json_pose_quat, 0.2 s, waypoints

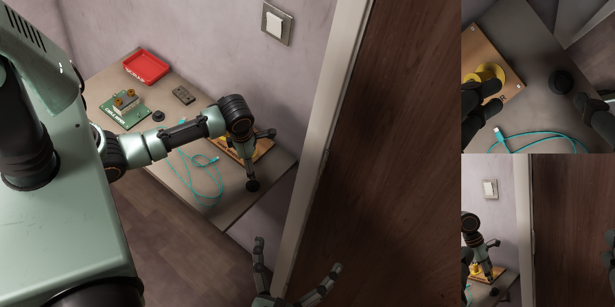R 411 -96 334, 70 71 7, 71 -70 4, 126, tips 0 -75 146, 12 74 147, -12 74 147. L 502 293 81, 23 4 -97, -27 -96 -10, 72, tips 0 45 145, 12 -44 146, -12 -44 146. Base. Camera 134 -403 1195, 24 54 -81, 93 -38 2
{"right": {"position": [0.411, -0.096, 0.334], "rotation": [0.270, -0.624, -0.276, -0.679], "gripper": 0.126, "thumb": [0.000, -0.075, 0.146], "index": [0.012, 0.074, 0.147], "middle": [-0.012, 0.074, 0.147]}, "left": {"position": [0.502, 0.293, 0.081], "rotation": [0.035, -0.983, 0.143, -0.113], "gripper": 0.072, "thumb": [0.000, 0.045, 0.145], "index": [0.012, -0.044, 0.146], "middle": [-0.012, -0.044, 0.146]}, "base": [0.000, 0.000, 0.000]}

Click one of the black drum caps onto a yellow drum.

{"right": {"position": [0.410, -0.095, 0.335], "rotation": [0.266, -0.625, -0.274, -0.681]}, "left": {"position": [0.501, 0.270, 0.076], "rotation": [0.012, -0.975, 0.218, -0.026]}}
